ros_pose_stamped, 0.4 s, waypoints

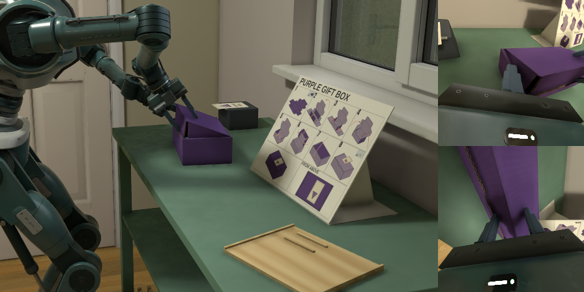R 465 -47 112, 57 -2 -82, 82 0 57, 53. L 499 121 92, 85 -41 -33, -43 -90 0, 0. Base. Camera 205 -1876 581, 19 94 -28, 98 -19 2
right_pose: {position: {x: 0.4650, y: -0.0471, z: 0.1121}, orientation: {x: 0.678, y: 0.672, z: 0.205, w: 0.215}}
right_gripper: {position: 0.0533}
left_pose: {position: {x: 0.4992, y: 0.1215, z: 0.0922}, orientation: {x: 0.797, y: -0.180, z: 0.562, w: 0.128}}
left_gripper: {position: 0.0000}
base: {forward: 0.0000, left: 0.0000, turn_left: 0.000}

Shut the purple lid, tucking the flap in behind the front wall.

right_pose: {position: {x: 0.4582, y: -0.0497, z: 0.1013}, orientation: {x: 0.699, y: 0.695, z: 0.112, w: 0.123}}
right_gripper: {position: 0.0782}
left_pose: {position: {x: 0.4910, y: 0.1539, z: 0.1106}, orientation: {x: 0.797, y: -0.204, z: 0.563, w: 0.080}}
left_gripper: {position: 0.0150}
